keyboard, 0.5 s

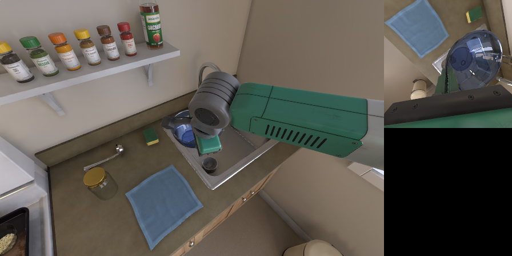R 20 380 291, -9 95 31, -23 -32 92, 3. Base. Head -34 47. Camera 1614, 0 73 68, 100 0 0

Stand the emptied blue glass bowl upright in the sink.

> x3 B 0 -133 0.0
